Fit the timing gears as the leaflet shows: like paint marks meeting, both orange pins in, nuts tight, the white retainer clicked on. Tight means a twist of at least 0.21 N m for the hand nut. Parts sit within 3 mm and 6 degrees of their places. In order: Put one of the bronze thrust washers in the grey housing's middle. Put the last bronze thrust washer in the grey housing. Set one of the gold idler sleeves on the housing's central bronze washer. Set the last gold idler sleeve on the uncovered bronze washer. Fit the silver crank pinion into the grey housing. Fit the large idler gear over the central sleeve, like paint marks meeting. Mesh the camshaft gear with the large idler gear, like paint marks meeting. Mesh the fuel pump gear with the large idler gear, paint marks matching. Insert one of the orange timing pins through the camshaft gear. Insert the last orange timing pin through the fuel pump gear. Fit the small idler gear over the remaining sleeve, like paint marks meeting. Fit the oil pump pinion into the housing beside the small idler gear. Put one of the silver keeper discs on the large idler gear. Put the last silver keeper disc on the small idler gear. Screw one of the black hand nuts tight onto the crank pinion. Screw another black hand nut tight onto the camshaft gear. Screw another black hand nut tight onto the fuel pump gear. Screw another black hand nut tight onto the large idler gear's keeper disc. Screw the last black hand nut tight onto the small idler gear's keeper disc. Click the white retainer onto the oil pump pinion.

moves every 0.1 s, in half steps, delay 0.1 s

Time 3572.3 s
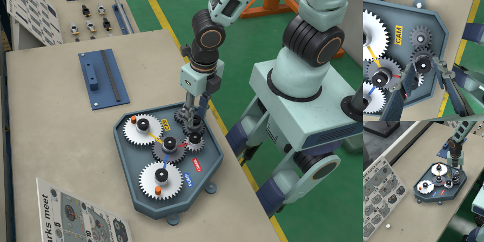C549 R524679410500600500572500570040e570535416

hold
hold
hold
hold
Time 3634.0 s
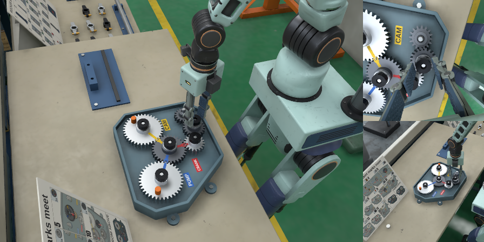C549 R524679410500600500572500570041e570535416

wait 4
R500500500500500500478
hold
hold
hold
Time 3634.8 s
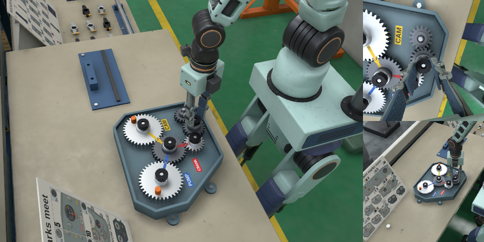C549 R524679410500600500572500570032e570535416

hold
hold
hold
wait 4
R500500500500500500514
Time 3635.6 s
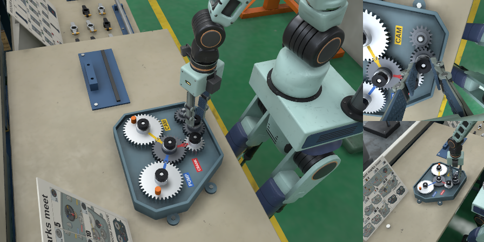C549 R524679410500600500572500570031e570535416

R500500500500500500509
hold
hold
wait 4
R500500500500500500478
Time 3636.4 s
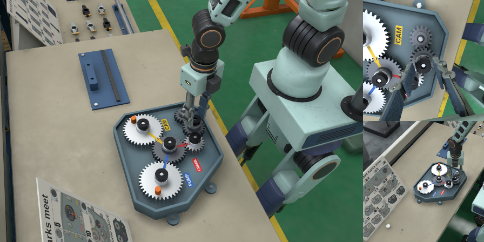C549 R524679410500600500572500570040e570535416

hold
hold
hold
hold
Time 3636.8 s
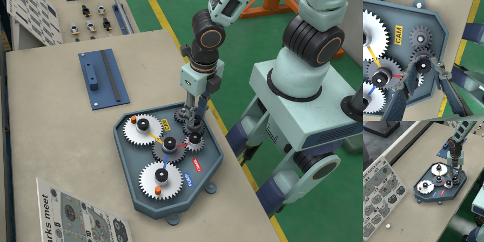C549 R524679410500600500572500570032e570535416

hold
hold
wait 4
R500500500500500500514
R500500500500500500509
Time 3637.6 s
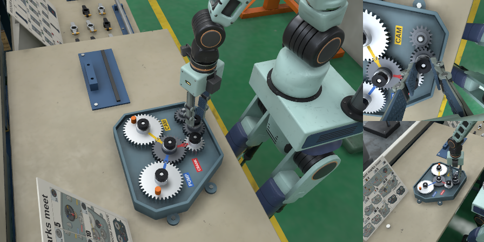C549 R524679410500600500572500570031e570535416

hold
hold
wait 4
R500500500500500500478
hold
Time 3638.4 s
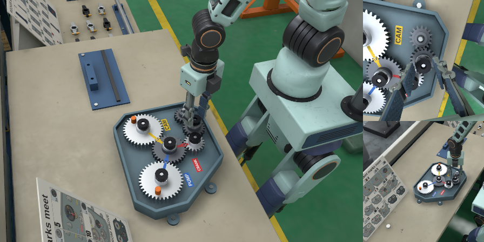C549 R524679410500600500572500570040e570535416

hold
hold
hold
hold
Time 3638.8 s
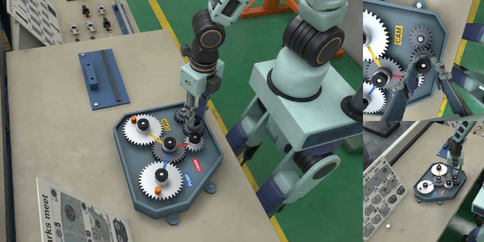C549 R524679410500600500572500570032e570535416

hold
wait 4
R500500500500500500515
R500500500500500500509
hold
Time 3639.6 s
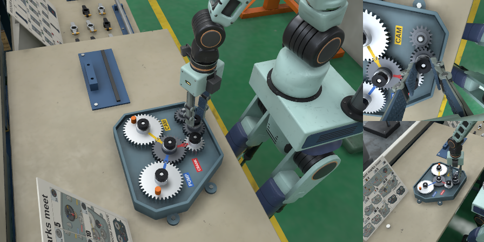C549 R524679410500600500572500570035e570535416

hold
hold
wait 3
R500500500500500500478
hold
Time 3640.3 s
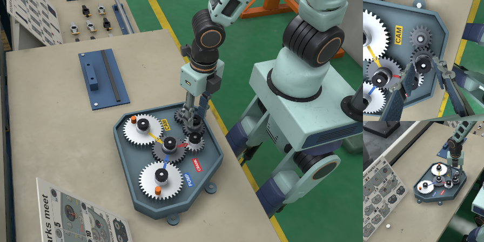C549 R524679410500600500572500570040e570535416

hold
hold
hold
hold
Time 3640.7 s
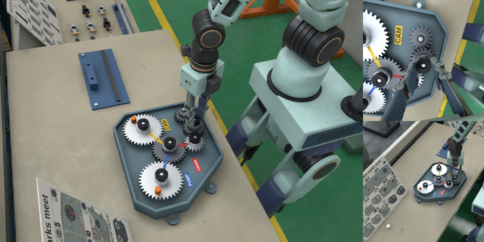C549 R524679410500600500572500570032e570535416

hold
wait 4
R500500500500500500514
R500500500500500500509
hold
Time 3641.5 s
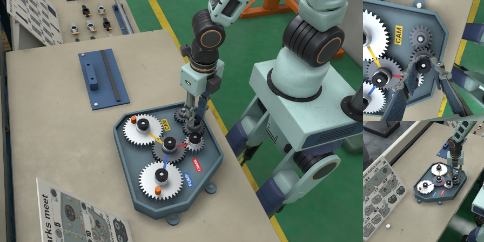C549 R524679410500600500572500570035e570535416

hold
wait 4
R500500500500500500478
hold
hold
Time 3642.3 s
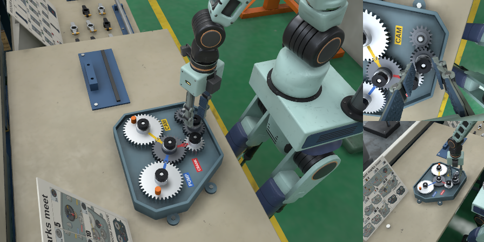C549 R524679410500600500572500570036e570535416

hold
hold
hold
hold
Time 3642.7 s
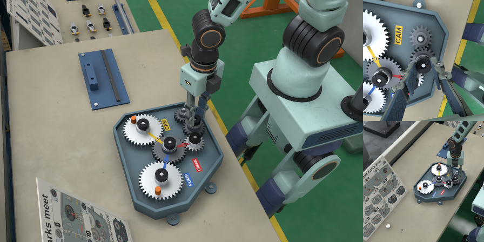C549 R524679410500600500572500570031e570535416

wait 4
R500500500500500500514
R500500500500500500509
hold
hold
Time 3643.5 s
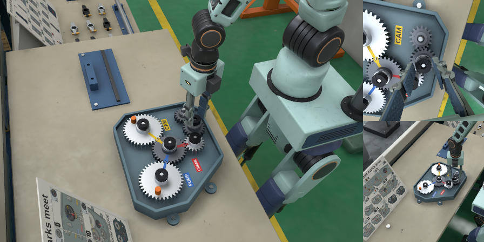C549 R524679410500600500572500570041e570535416

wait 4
R500500500500500500478
hold
hold
hold
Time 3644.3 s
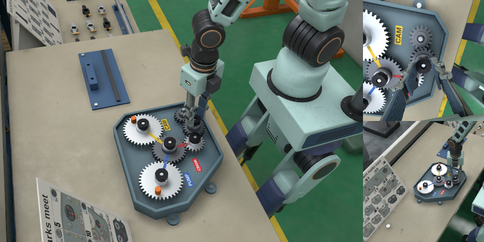C549 R524679410500600500572500570032e570535416

hold
hold
hold
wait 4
R500500500500500500515
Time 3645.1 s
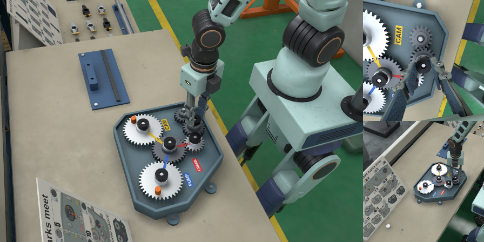C549 R524679410500600500572500570031e570535416

R500500500500500500509
hold
hold
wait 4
R500500500500500500478
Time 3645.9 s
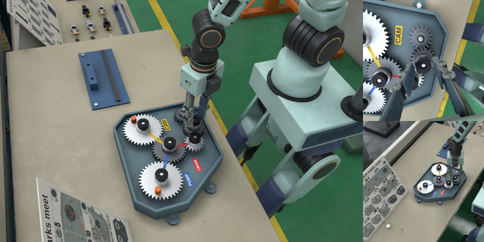C549 R524679410500600500572500570040e570535416

hold
hold
hold
hold
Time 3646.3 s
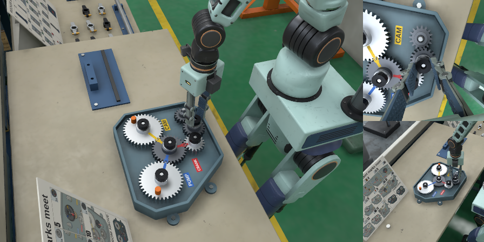C549 R524679410500600500572500570032e570535416

hold
hold
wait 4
R500500500500500500515
R500500500500500500509
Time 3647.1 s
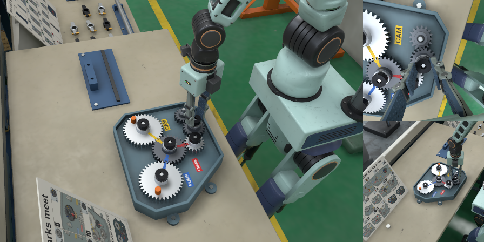C549 R524679410500600500572500570032e570535416

hold
hold
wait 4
R500500500500500500478
hold
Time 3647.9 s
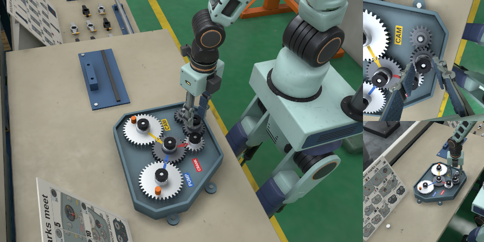C549 R524679410500600500572500570040e570535416

hold
hold
hold
hold
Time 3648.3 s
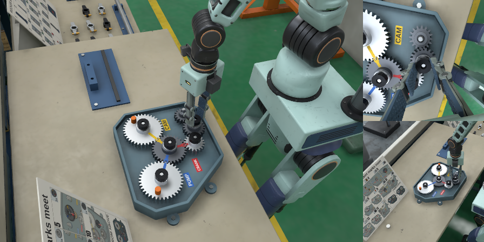C549 R524679410500600500572500570031e570535416

hold
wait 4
R500500500500500500514
R500500500500500500509
hold
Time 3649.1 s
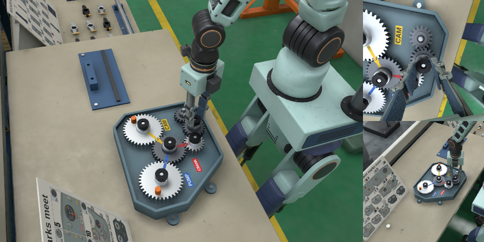C549 R524679410500600500572500570037e570535416

hold
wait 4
R500500500500500500478
hold
hold
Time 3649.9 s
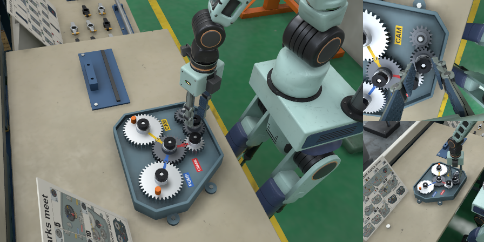C549 R524679410500600500572500570034e570535416

hold
hold
hold
hold
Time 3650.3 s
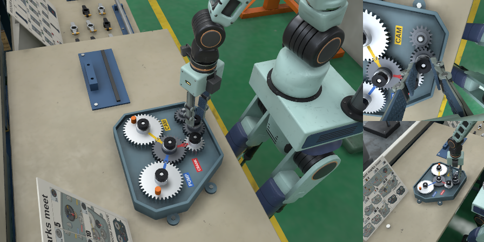C549 R524679410500600500572500570031e570535416

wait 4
R500500500500500500514
R500500500500500500509
hold
hold
hold
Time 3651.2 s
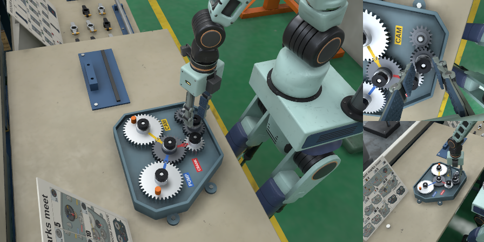C549 R524679410500600500572500570040e570535416

hold
hold
hold
R500500500500500500478
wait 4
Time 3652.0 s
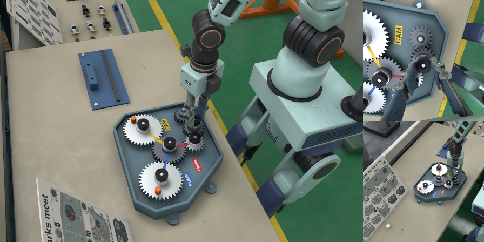C549 R524679410500600500572500570032e570535416

hold
hold
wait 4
R500500500500500500514
R500500500500500500509
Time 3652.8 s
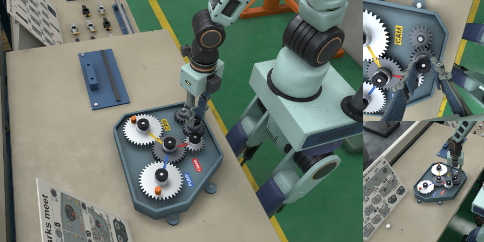C549 R524679410500600500572500570031e570535416

hold
hold
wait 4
R500500500500500500478
hold
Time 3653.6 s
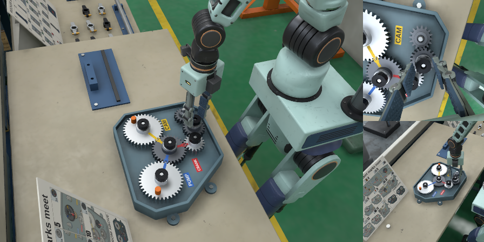C549 R524679410500600500572500570040e570535416

hold
hold
hold
hold
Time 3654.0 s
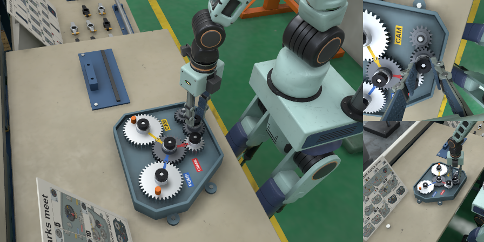C549 R524679410500600500572500570032e570535416

hold
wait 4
R500500500500500500514
R500500500500500500509
hold
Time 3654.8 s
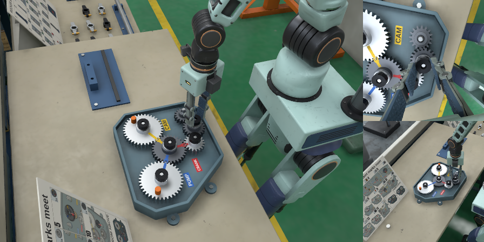C549 R524679410500600500572500570036e570535416

hold
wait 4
R500500500500500500478
hold
hold
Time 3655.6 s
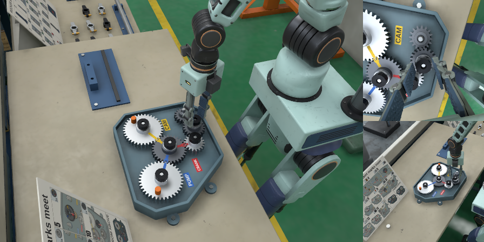C549 R524679410500600500572500570036e570535416

hold
hold
hold
hold
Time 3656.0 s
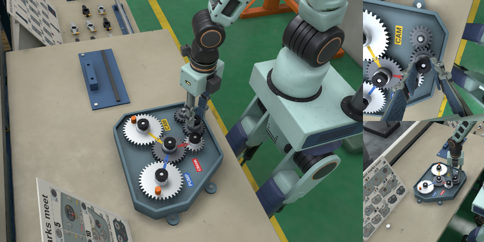C549 R524679410500600500572500570031e570535416

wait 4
R500500500500500500515
R500500500500500500509
hold
hold
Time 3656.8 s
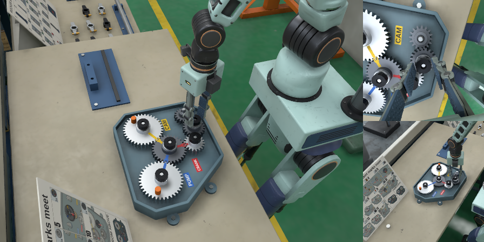C549 R524679410500600500572500570041e570535416

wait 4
R500500500500500500478
hold
hold
hold
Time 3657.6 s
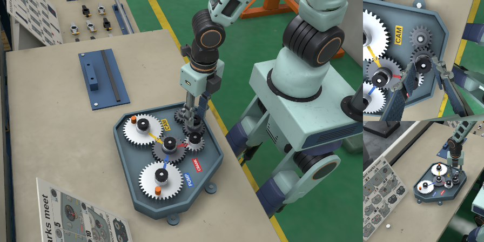C549 R524679410500600500572500570033e570535416

hold
hold
hold
hold
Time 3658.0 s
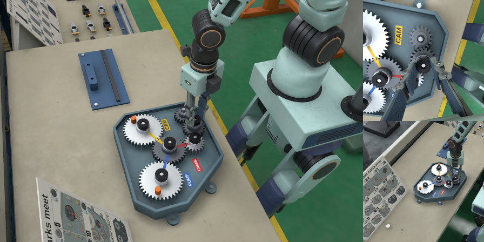C549 R524679410500600500572500570031e570535416

hold
hold
hold
R500500500500500500514
R500500500500500500509
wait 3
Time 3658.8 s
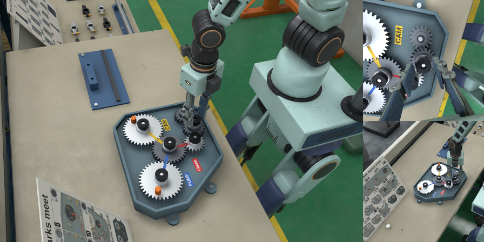C549 R524679410500600500572500570040e570535416

hold
hold
hold
R500500500500500500478
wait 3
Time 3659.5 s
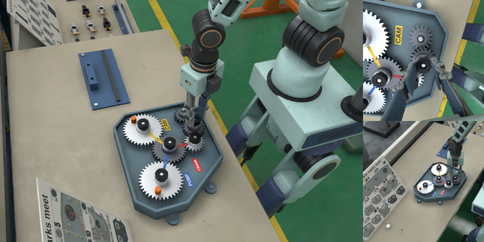C549 R524679410500600500572500570032e570535416

hold
hold
hold
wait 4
R500500500500500500514
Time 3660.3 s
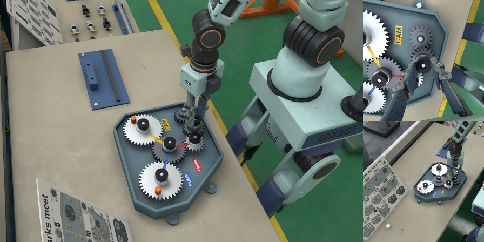C549 R524679410500600500572500570031e570535416

R500500500500500500509
hold
hold
hold
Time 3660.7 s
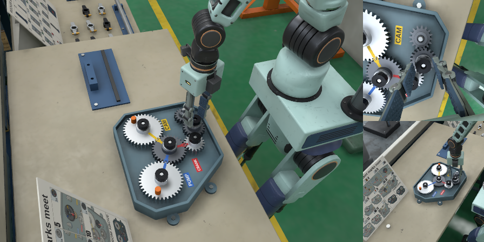C549 R524679410500600500572500570040e570535416

hold
hold
hold
R500500500500500500478
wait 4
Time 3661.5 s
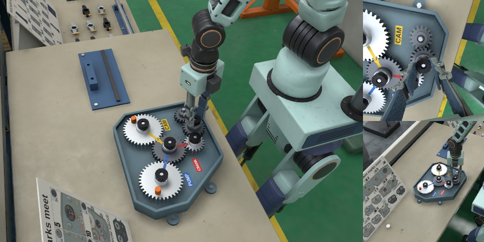C549 R524679410500600500572500570032e570535416

hold
hold
hold
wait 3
R500500500500500500514
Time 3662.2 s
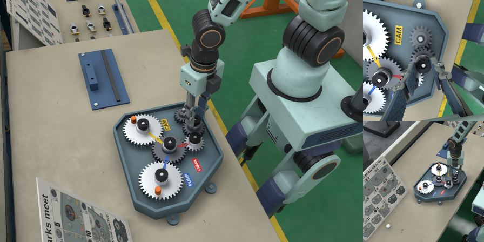C549 R524679410500600500572500570031e570535416

R500500500500500500509
hold
hold
hold
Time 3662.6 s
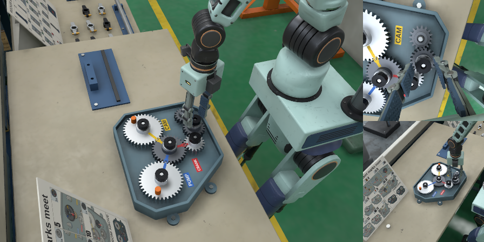C549 R524679410500600500572500570045e570535416

hold
hold
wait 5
R500500500500500500478
hold
